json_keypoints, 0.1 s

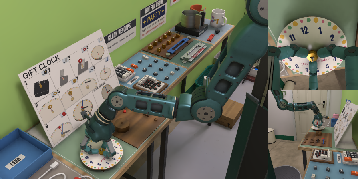R 430 -245 18, -1 0 -100, -97 26 1, 22, tips 0 -20 135, 16 9 136, -16 9 136. Base. Camera 674 491 852, -36 -72 -59, -89 45 0
{"arm": {"points": [430.8, -245.3, 137.6, 450.4, -250.6, 17.5, 409.9, -239.9, 17.7], "thumb": [0.0, -20.2, 135.2], "index": [16.3, 9.4, 135.8], "middle": [-16.3, 9.4, 135.7]}, "base": [0.0, 0.0, 0.000]}

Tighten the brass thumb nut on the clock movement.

{"arm": {"points": [431.6, -245.6, 140.5, 452.3, -241.4, 20.4, 409.8, -250.2, 20.6], "thumb": [0.0, -19.7, 135.4], "index": [17.2, 10.3, 135.8], "middle": [-17.3, 10.4, 135.7]}, "base": [0.2, 0.0, 0.001]}
